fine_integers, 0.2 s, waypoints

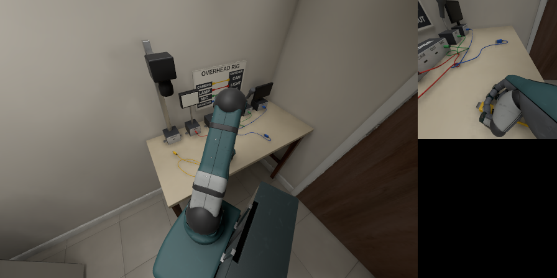R 202 -459 870, 65 -25 -72, -62 -72 -31, 0, tips 17 40 106, 20 51 108, 6 46 59. Base. Head -59 47. Camera -19 104 1629, 36 -59 -73, -86 -52 0
20225,-45895,86997,-26392,11566,-11595,0,1748,4017,10598,2024,5101,10782,638,4632,5946,0,0,0,-10270,8138

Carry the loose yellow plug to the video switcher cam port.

20210,-45921,86884,-27154,10802,-11705,44,1762,4071,10506,1968,5010,10714,638,4432,6546,2,0,2,-10267,8138
